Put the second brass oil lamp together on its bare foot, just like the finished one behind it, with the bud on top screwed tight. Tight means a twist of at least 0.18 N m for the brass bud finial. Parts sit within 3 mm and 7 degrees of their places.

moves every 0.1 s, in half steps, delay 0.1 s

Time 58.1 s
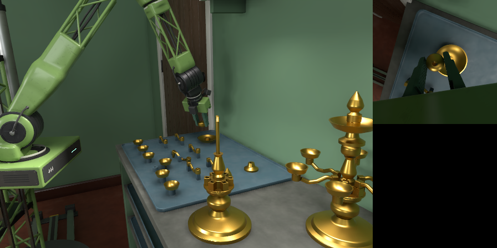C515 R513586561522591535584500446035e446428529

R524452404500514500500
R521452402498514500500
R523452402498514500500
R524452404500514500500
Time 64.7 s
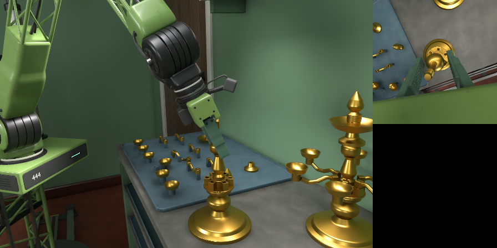C515 R517559401540591508521499402050e422421443

R487476497
R470462495
R454456497500500500505
R448460515498498500500
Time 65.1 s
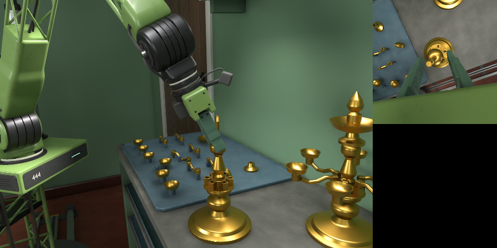C515 R513554401540591508521499402050e418418445

R452472541499496502500
R462484571499494504500
R469496592499492506500
R486510600499490506500
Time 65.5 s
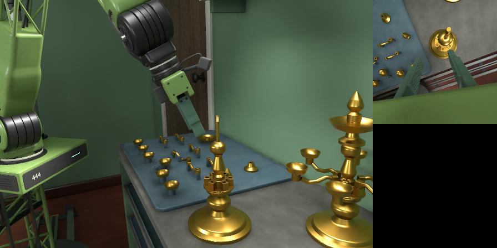C515 R503548409539592508523499403055e409411452

R502520600499490506500
R518528599498490509500
R527534594498490509500
R538542586500488508500
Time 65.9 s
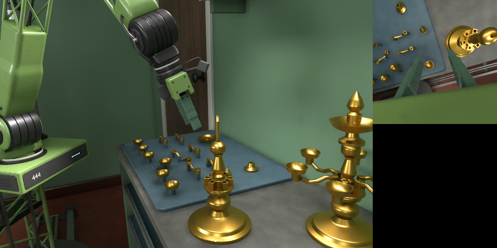C515 R503551431533594509530498405055e410409463

R543544582499488506500
R547546581498490507500
R547544581498490507500
R548546579498490507500
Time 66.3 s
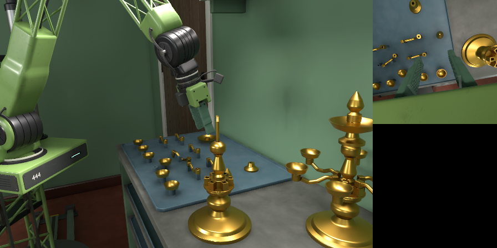C515 R512561449527596510538499407055e422414469

R551548574498488507500
R556552569498488507500
R562554561499490504500
R570556549499492504500
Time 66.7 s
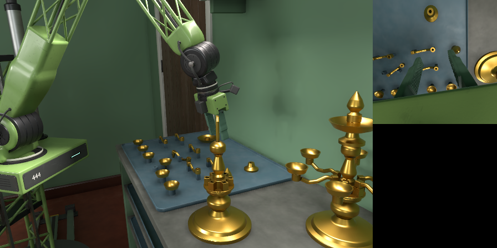C515 R523572466521597510546499411055e438422476

R575558537497492505500
R577558526497494505500
R573554519499494502500
R562548509
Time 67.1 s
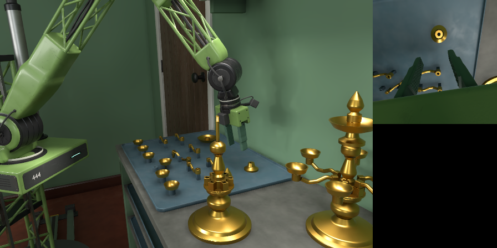C515 R539584475516598509551500414055e455434481

R547542505500496500500
R526530504
R511522501
R504510499
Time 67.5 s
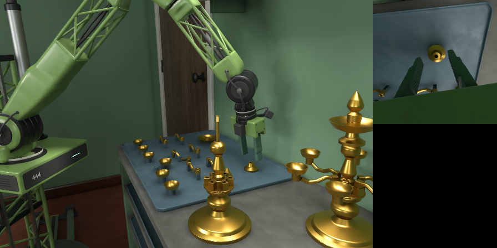C515 R550593476515598510553500415055e465444481

hold
hold
hold
R500508500
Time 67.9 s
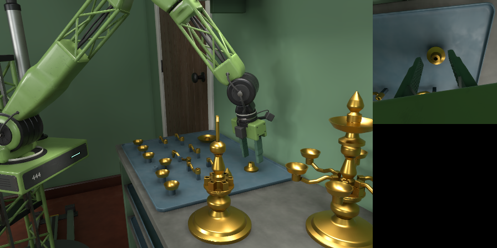C515 R550595476515598510553500415055e466445481

R500518500
R500526500
R500530500
R500528500
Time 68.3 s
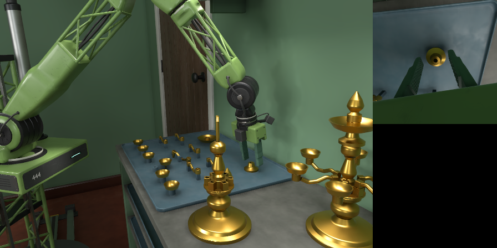C515 R550598476515598510553500415055e467447481

R498524500
R498514500
R500508500
hold
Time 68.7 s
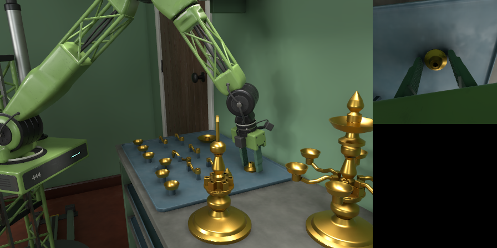C515 R550603476515598510553500415055e470450480

hold
R500500500498500500479
hold
hold
